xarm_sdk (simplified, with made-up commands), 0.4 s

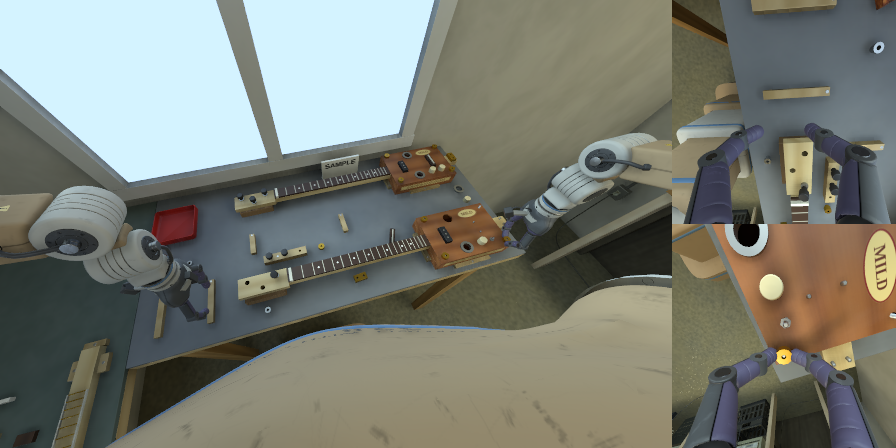R 267 -589 65, 0 0 -100, 93 -37 0, 12, tips 0 -15 145, 0 14 146. L 296 249 102, 0 0 -100, 100 0 0, 47, tips 0 32 146, 0 -32 146. Base. Head -14 57. Camera 83 -19 646, 52 -13 -84, -25 -97 0
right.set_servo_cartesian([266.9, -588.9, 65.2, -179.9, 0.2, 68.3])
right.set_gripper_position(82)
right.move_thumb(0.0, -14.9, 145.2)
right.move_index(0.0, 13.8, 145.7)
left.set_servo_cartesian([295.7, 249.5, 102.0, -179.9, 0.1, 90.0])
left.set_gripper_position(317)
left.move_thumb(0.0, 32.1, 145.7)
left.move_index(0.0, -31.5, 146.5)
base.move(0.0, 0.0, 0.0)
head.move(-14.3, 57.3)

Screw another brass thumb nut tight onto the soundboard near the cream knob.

right.set_servo_cartesian([266.2, -589.4, 65.5, -179.9, 0.0, 72.2])
right.set_gripper_position(3)
right.move_thumb(0.0, 5.2, 135.2)
right.move_index(0.0, -17.4, 128.7)
left.set_servo_cartesian([295.6, 249.3, 102.1, -179.9, 0.1, 90.0])
left.set_gripper_position(320)
left.move_thumb(0.0, 32.5, 145.4)
left.move_index(0.0, -32.3, 146.4)
base.move(0.1, 0.0, 0.0)
